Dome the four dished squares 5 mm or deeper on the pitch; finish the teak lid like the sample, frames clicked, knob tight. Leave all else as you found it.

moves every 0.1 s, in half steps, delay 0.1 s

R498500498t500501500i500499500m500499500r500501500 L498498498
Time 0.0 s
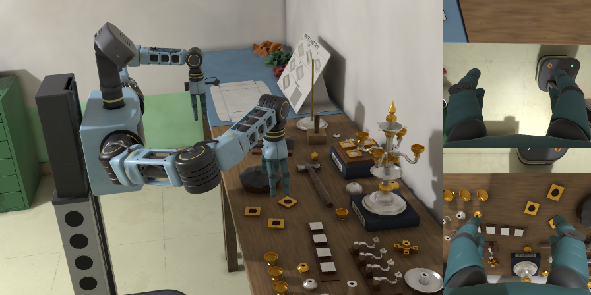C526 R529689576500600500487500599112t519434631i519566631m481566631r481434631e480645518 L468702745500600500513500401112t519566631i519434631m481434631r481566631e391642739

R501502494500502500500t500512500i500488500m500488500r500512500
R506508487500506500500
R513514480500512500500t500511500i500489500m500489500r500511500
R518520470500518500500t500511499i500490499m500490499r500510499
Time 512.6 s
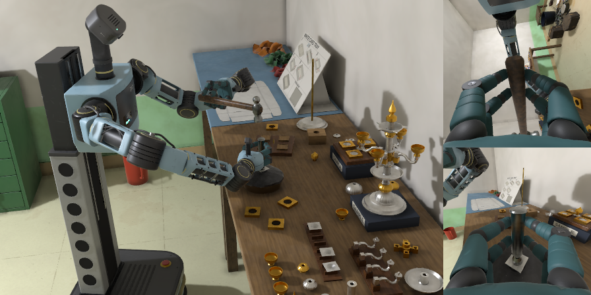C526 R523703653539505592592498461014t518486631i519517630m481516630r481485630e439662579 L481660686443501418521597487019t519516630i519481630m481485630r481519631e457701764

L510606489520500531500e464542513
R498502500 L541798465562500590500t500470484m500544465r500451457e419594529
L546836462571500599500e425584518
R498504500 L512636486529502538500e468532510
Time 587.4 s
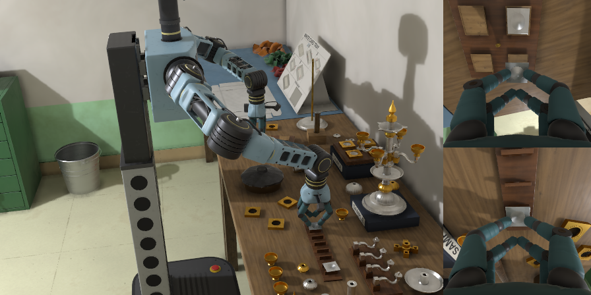C526 R559731587500599514400500496018t519484630i519518630m481507627r481494627e499640549 L525720720500600500481501402018t518517630i519483630m481492628r481505627e482652782

R498442500
R498418502t500506498i500490497m500498499r500502499
R496412501t500505498i500492497m500499500r500501500
R498422502t500506498i500490496m500498499r500502499
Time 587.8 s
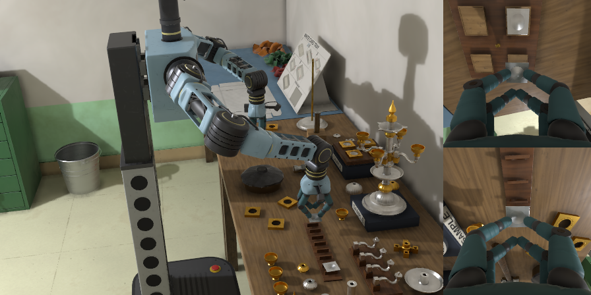C526 R559721587500599514400500496017t519484630i519518630m481507627r481494627e497637547 L525720720500600501481501402018t518517630i519483630m481492628r481505627e482652782

R498444500t500507498i500489496m500497499r500503499
Ri500488496m500496498r500504498
Rt500506498i500490497m500498499r500502499
Rt500503499i500495499m500502501r500497501
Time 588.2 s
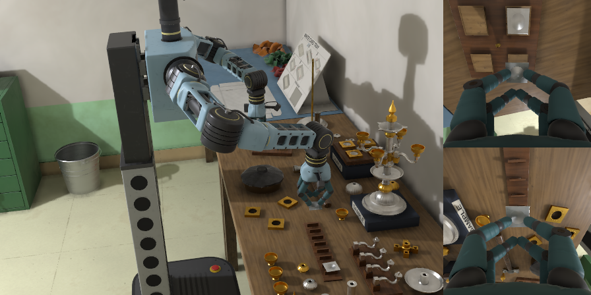C526 R559713587500599514400500496017t519484630i519518630m481507627r481494628e494634545 L525720720500600501481501402018t518517630i519483630m481492628r481505627e482652782

Rt500502500i500496499m500504502r500496502
hold
Rr500498501 L498502502
Rt500502499m500501500 L500520500
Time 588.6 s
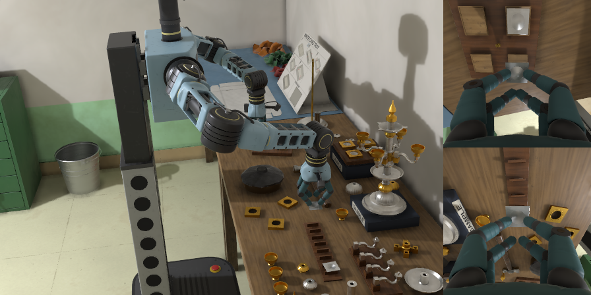C526 R559712587500599514400500496017t519484631i519518630m481510629r481490629e494634545 L525720720500600501481501402018t518517630i519483630m481492628r481505627e482652782

L502540500500498502500
L500552500
L498550500
L498534500
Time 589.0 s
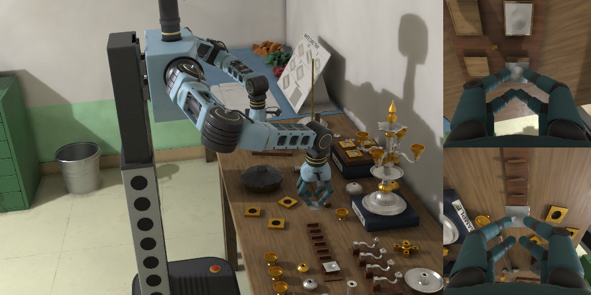C526 R559712587500599514400500496017t519484630i519518630m481511629r481490629e494634545 L525726720499600501482500402018t518517630i519483630m481492628r481505627e483654781

L498516500498500498500
hold
hold
hold
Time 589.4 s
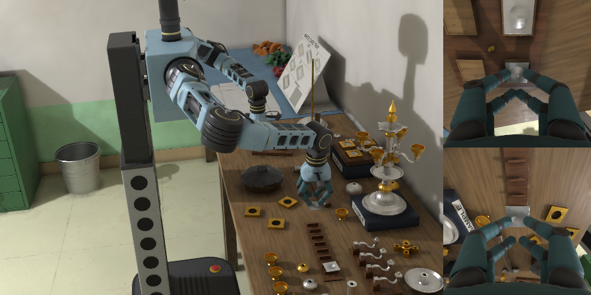C526 R559712587500599514400500496017t519484630i519518630m481511629r481490629e494634545 L525729720500600500482500402018t518517630i519483630m481492628r481505627e482655780

hold
Lt500497499i500506498m500499500r500502500
Lt500504501i500498500m500490502r500513503
Lt500509501i500492501m500483503r500520504
Lt500510501i500490501m500484503r500518503
Lt500506501i500492501
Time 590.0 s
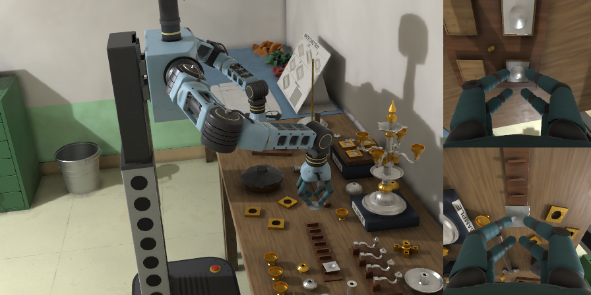C526 R559712587500599514400500496017t519484630i519518630m481511629r481490629e494634545 L525729720500600500482500402023t518520630i519481630m481485629r481514630e482655780

hold
Li500499500
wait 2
R492494513509504507500 L498470500498500502500t500503500i500497500m500496500r500504500
R486492526522510515500 L496442497490500503500
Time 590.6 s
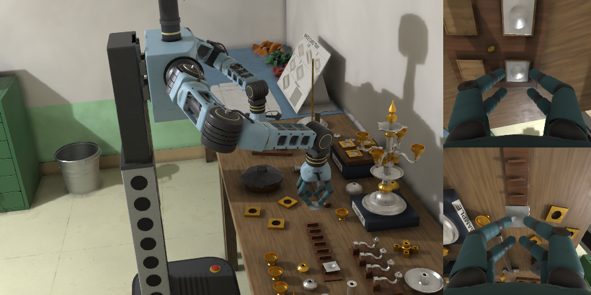C526 R559712587500599514400500496017t519484630i519518630m481511629r481490629e494634545 L525729720500600500482500402036t518526631i519474631m481474631r481525631e482655780

R478488543535518527500 L493418489471500506500m500497500
R472486555545524537500 L489416480452500509500
R469484562550528544500 L488424474438502513500
R468484566552530548500t500503499i500495498m500499499r500501499 L488434470429502514500
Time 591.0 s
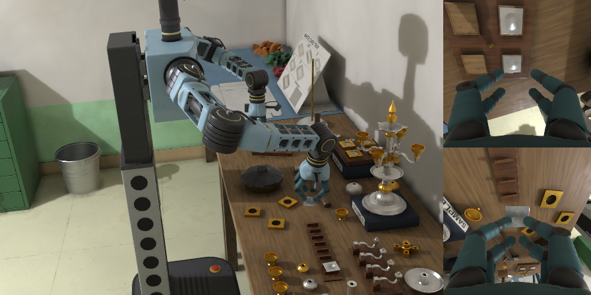C526 R555711593489595530401487504017t519484630i519518630m481511629r481490629e495635546 L524718718497599487482486403041t518529631i519471631m481471631r481529631e479651784

R468484568550532549500t500504499i500493498m500497499r500503499 L488442468425500516500
R466486570547534555500t500505498i500492497m500496498r500504498 L490446468423500515500
R466484570544536557500t500506498i500490497m500495499r500505498 L490448470425500516500
R464486570544536561500t500507497i500489496m500495498r500505497 L490448468425500514500
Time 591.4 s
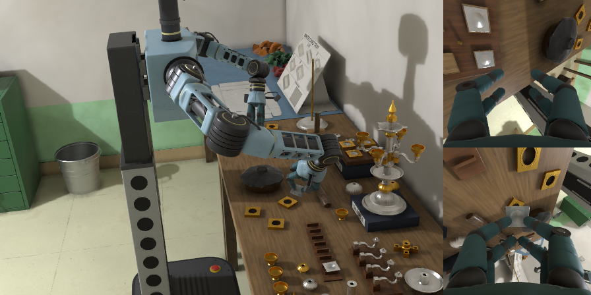C526 R550708605472576559411457513017t519484630i519517630m481509628r481492628e498638548 L522708711489585449484447417042t518529631i519471631m481471631r481529631e471647788

R464486570539536564500t500508497i500488496m500495498 L488448468425498514500
R462486571537536570500r500504498 L489450466423498513500
R461484573532538573500 L488450468423498515500
R461484573530538575500e501524508 L489452464425500516500e500538486
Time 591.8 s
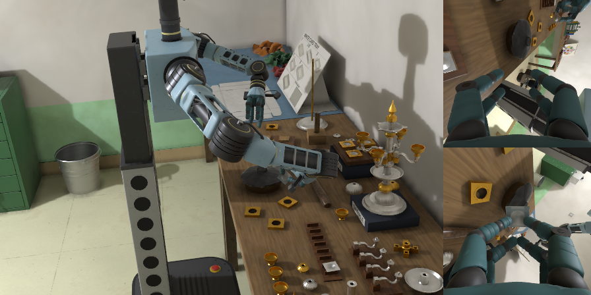C526 R544705618464547581436424516017t519484630i519518630m481507627r481494627e500643550 L520698705483555418489416446042t518529631i519471631m481471631r481529631e467648789

R459484575527538579500 L486452456427500516500
R459484577525538582500 L484456443432500512500
R457484577522536588500 L481466433448500511500
R457484579517536591500 L481480433467500505500
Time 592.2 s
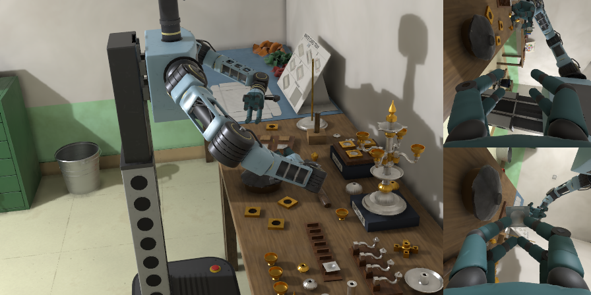C526 R537702631470517594480403511017t519484630i519518630m481507627r481494627e499647551 L518689698479515403497401485042t518529631i519471631m481471631r481529631e467655786

R454484580515534593500 L487490452
R454482582513532597500 L491496475494500501500
R454482582510530600500
R454480584506528602500
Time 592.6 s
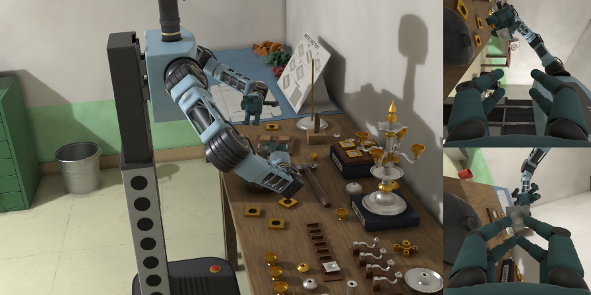C526 R531699644487495599535406500017t519484630i519518630m481507627r481494627e496651551 L516686688479501402500400499042t518529631i519471631m481471631r481529631e468661783

R452480584503526605500
R452478584501522605500
R452478582501520605500
R455478578500516601500
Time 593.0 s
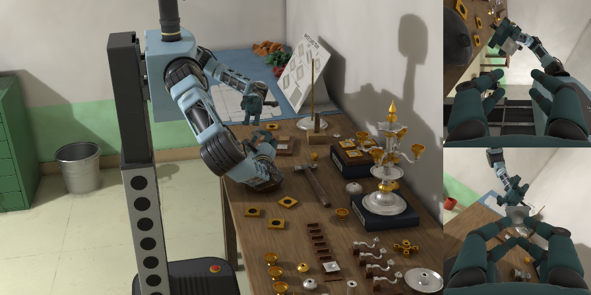C526 R524695659508490599581443488017t519484630i519518630m481507627r481494627e493653551 L516686688479500402500400500042t518529631i519471631m481471631r481529631e468661783

R460482565500512587500
R469486550499508566500
R480490529498506540500
Rt500506498i500490496m500498499r500502499
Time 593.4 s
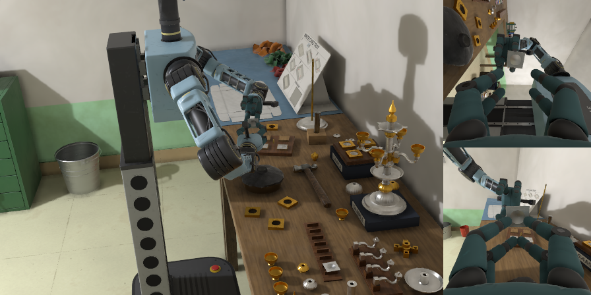C526 R518693670519498598598492481017t519484630i519518630m481507627r481494627e491656552 L516686688479500402500400500042t518529631i519471631m481471631r481529631e468661783

Rt500503499i500495498m500503501r500497501
Rt500502500i500496499m500504502r500496502
hold
hold
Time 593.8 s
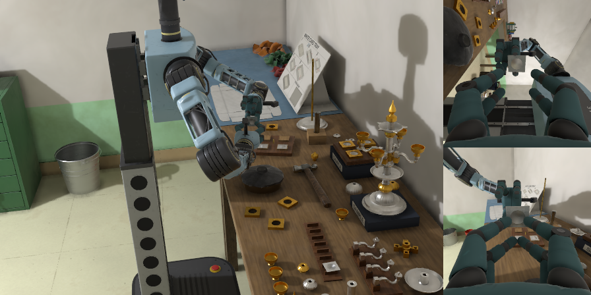C526 R517692672521500598598500479017t519484630i519518630m481508628r481492628e491657552 L516686688479500402500400500042t518529631i519471631m481471631r481529631e468661783

Rt500502499 L496500487
L494500473
L490500460
L490500456502498498500
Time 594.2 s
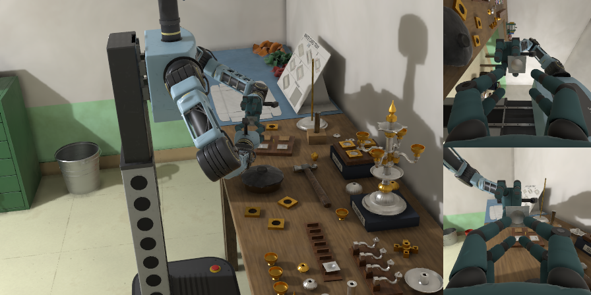C526 R517692672521500598598499479017t519484630i519518630m481510629r481490629e491657552 L516687687479500402500400500042t518529631i519471631m481471631r481529631e468662782

L490500458
L491500466
L493500479
hold
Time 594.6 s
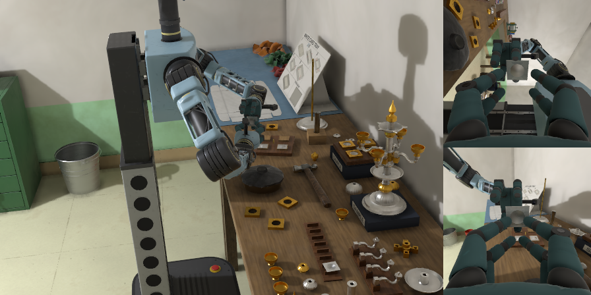C526 R517692672521500598598499479017t519484630i519518630m481510629r481490629e491657552 L514687680480501402500400499042t518529631i519471631m481471631r481529631e469664780

hold
hold
Lt500494500i500506500m500506500r500494500
Lt500488500i500512500m500512500r500488500
Lt500488500i500512500m500512500
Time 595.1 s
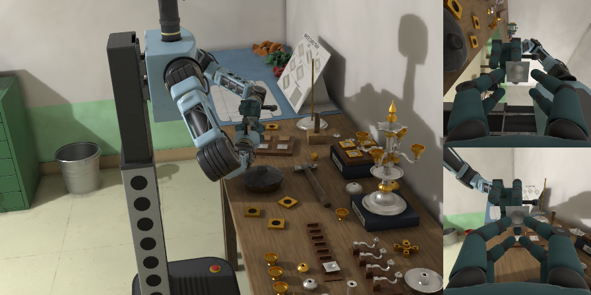C526 R517692672521500598598499479017t519484630i519518630m481510629r481490629e491657552 L514687678480501402500400499040t518528631i519472631m481472631r481528631e469664780

Lt500499500i500508500m500508500r500492500
Rt500503499i500495498m500499499r500501499 Lt500497498i500505498m500502498r500498499
Rt500504499i500493498m500497499r500503499 Lt500496497i500506497m500503497r500498498
Rt500505498i500492497m500496498r500504498 Lt500492498i500508497m500505498r500495498
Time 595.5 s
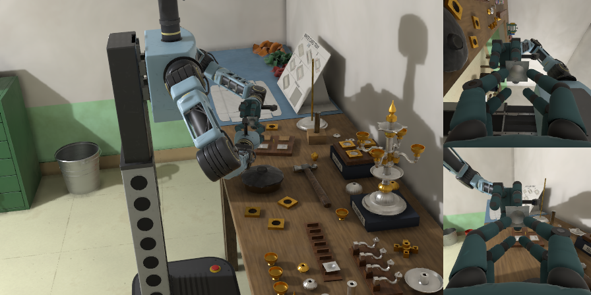C526 R517692672521500598598499479017t519484630i519518630m481510629r481490629e491657552 L514687679480501402500400499027t518522632i519479632m481483631r481518631e469664780

Rt500506498i500490497m500495498r500505498 Lt500492499i500508498m500507499r500494498
Rt500507498i500489496m500495498r500505498 Lt500494499i500508498m500506498r500493498
Ri500488496 Lt500494498i500509497m500506498r500494498
Rt500508497m500496498r500504498 Lt500493498i500510497m500505498r500495498
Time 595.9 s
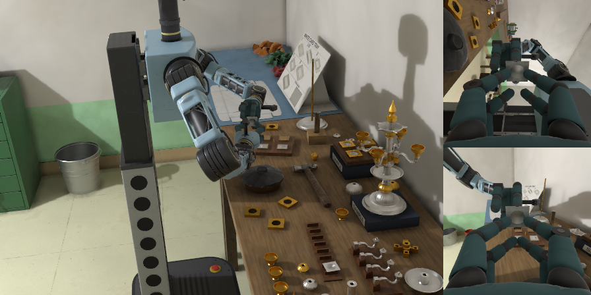C526 R517692672521500598598499479017t519484630i519518630m481507628r481493628e491657552 L514687679480501402500400499018t518517630i519483630m481489629r481513628e469664780

Li500512496m500505498r500496498
hold
Rt500506498i500490496m500498499r500502499
Rt500500499i500497499m500507502r500493502
Rt500492500i500505500m500516503r500484503
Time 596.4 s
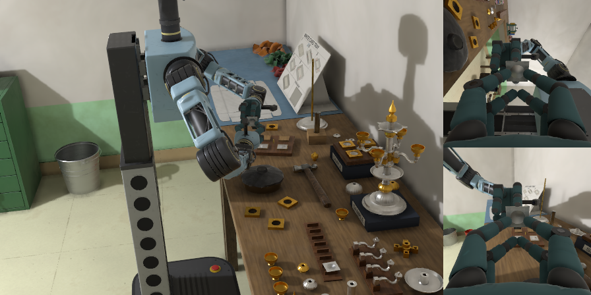C526 R517692672521500598598499479017t519484630i519518630m481507628r481494627e491657552 L514687679480501402500400499018t518517630i519483630m481494626r481508626e469664780

Rt500490501i500508501m500518503r500481503
Rt500489501i500510501m500514502
Rt500494501i500510501r500492501
Rt500498501i500508501
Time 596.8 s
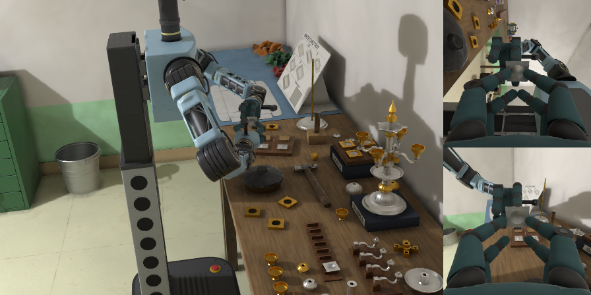C526 R517692672521500598598499479031t519475631i519522630m481522631r481477630e491657552 L514687679480501402500400499018t518517630i519483630m481494626r481508626e469664780

Rt500501500i500503500
Rt500501500i500499500
hold
Ri500498500
Ri500498500
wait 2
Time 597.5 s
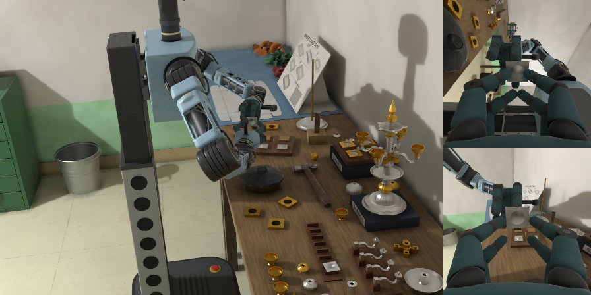C526 R517692672521500598598499479036t519474631i519526631m481525631r481474631e491657552 L514687678480501402500400499018t518517630i519483630m481494626r481508626e469664780

R494500473498500498500t500497500i500503500m500504500r500497500 L505506525506504499500
R492502442495498493500i500503500 L511514552517510496500
R497506407485496476500m500503500 L519526577533518493500
R509512382472492456500 L522536588548522491500
R524516374459488436500 L522542590558524488500
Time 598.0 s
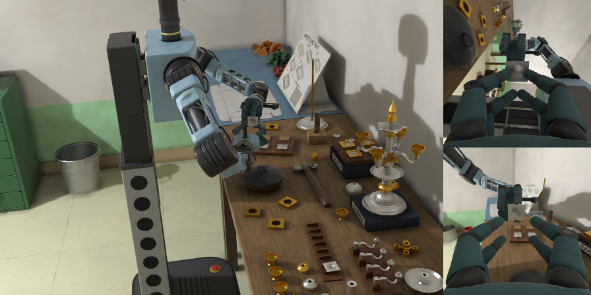C526 R516693664520502598598494480041t519471631i519528631m481529631r481472631e489650548 L516689685475509404498400491018t518517630i519483630m481494626r481508626e470661782

R534520376450486424500 L522546590564524487500e532450515
R541522381445480417500 L520548586569520486500
R543524381445476415500 L520548586571516484500
R545524381443470415500 L520548584571510482500
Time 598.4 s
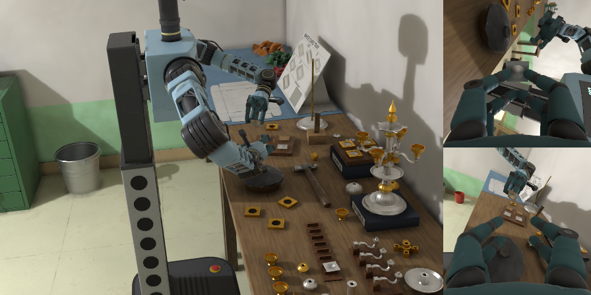C526 R521696643517520596588453494042t519471631i519529631m481529631r481471631e483633542 L519697700465543417488410459018t518517630i519483630m481494626r481508626e475653784

R543524381445464417500 L519546581571504482500
R543524381445458419500 L519546579572500480500
R545524383446454422500 L517548579570494476500
R545524383446450424500 L517546579568492473500
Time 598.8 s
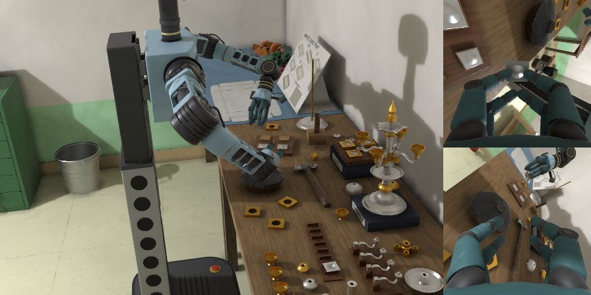C526 R529701623514543589554421529042t519471631i519529631m481529631r481471631e478623541 L523706715468575443478435427018t518517630i519483630m481494626r481508626e477648786

R545524383448444426500 L515546577567488471500
R543524383447440430500 L514546575565484469500
R545524383449434434500 L514544571559484468500
R545524383450430438500 L512536558549486471500
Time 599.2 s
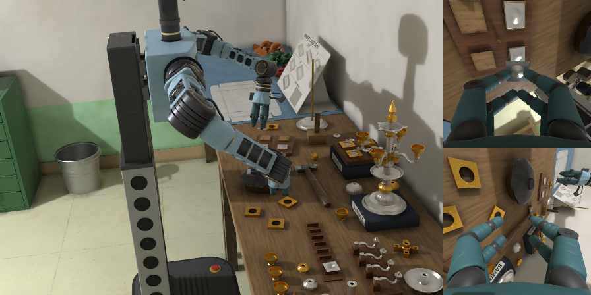C526 R536705603511562577503422562042t519471631i519529631m481529631r481471631e477620541 L526715729484595475476472407018t518517630i519483630m481494626r481508626e475645788

R545524383452426443500 L508526544538488477500
R545524385453424447500 L505516525522492485500
R545526385452420451500
R545526385454416455500
